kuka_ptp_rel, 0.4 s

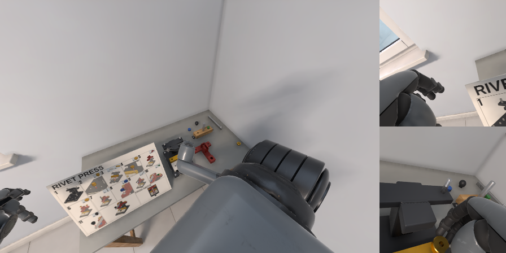R joints -17 23 -19 106 -22 -68 91, 446 -334 846, 16 9 -98, 51 -86 1, 24, tips 16 27 123, 26 69 125, 6 67 124, -13 41 64. L joints 13 51 -23 122 25 -80 53, 556 267 1057, 1 -2 -100, -98 -18 0, 96, tips 17 13 122, 29 -106 123, 6 -107 125, -18 -107 121. Torso joints 792. Base. Head -44 47. Camera 107 -55 1547, 49 -48 -73, -70 -71 0

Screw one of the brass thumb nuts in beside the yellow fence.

R: PTP_REL {A1 -2.50, A2 9.24, A3 -0.56, A4 2.68, A5 9.69, A6 11.77, A7 -11.11}
R: GRIP(15.5)
R: SET_thumb({thumb_x 0.9, thumb_y 2.0, thumb_z 0.0})
R: SET_index({index_x 0.2, index_y -1.5, index_z 0.0})
R: SET_middle({middle_x 0.0, middle_y -2.0, middle_z 0.0})
R: SET_ring({ring_x 0.0, ring_y 0.3, ring_z 1.9})
L: PTP_REL {A1 -0.22, A2 0.16, A3 0.29, A4 0.21, A5 0.17, A6 0.03, A7 -0.06}
SET_torso({t1 -0.8})
